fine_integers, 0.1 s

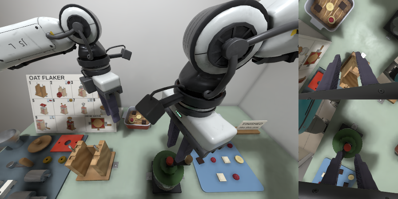R 287 -66 1042, 0 0 -100, 92 40 1, 31. L 401 141 1051, 1 0 -100, -68 -73 0, 36. Base. Camera 156 3 1318, 79 2 -62, 3 -100 0
28655,-6585,104216,17206,26258,81,3059,40051,14122,105133,-29200,11507,-80,3633,0,0,0

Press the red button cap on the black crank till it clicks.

30786,-9505,106914,17206,26249,46,3059,40083,14065,105107,-29193,11506,-73,3633,-19,-7,-4
